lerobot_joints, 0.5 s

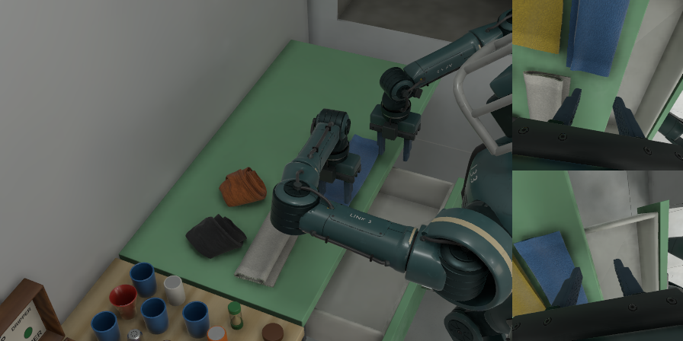R joints 96 45 -106 107 -89 78 -41, 441 -189 844, -1 0 -100, -98 -21 1, 52. L joints 95 16 -101 89 96 -80 -6, 464 25 862, -1 0 -100, -98 -22 1, 52. Torso joints 320. Base. Camera -313 1068 2174, 51 -52 -68, -76 -64 -8
{"right_j1.pos": 96.0, "right_j2.pos": 45.0, "right_j3.pos": -105.5, "right_j4.pos": 106.5, "right_j5.pos": -88.9, "right_j6.pos": 78.4, "right_j7.pos": -41.4, "right_grip.pos": 47, "left_j1.pos": 95.3, "left_j2.pos": 16.5, "left_j3.pos": -101.4, "left_j4.pos": 88.6, "left_j5.pos": 95.9, "left_j6.pos": -80.5, "left_j7.pos": -6.5, "left_grip.pos": 48, "t1.pos": 320.1, "forward.pos": 0.0, "left.pos": 0.0, "turn_left.pos": 0.0}

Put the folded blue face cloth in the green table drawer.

{"right_j1.pos": 95.2, "right_j2.pos": 38.2, "right_j3.pos": -105.2, "right_j4.pos": 83.8, "right_j5.pos": -84.7, "right_j6.pos": 78.8, "right_j7.pos": -57.7, "right_grip.pos": 47, "left_j1.pos": 92.7, "left_j2.pos": 8.9, "left_j3.pos": -101.1, "left_j4.pos": 76.8, "left_j5.pos": 95.4, "left_j6.pos": -80.4, "left_j7.pos": -10.3, "left_grip.pos": 48, "t1.pos": 317.7, "forward.pos": 0.2, "left.pos": -0.1, "turn_left.pos": 0.0}
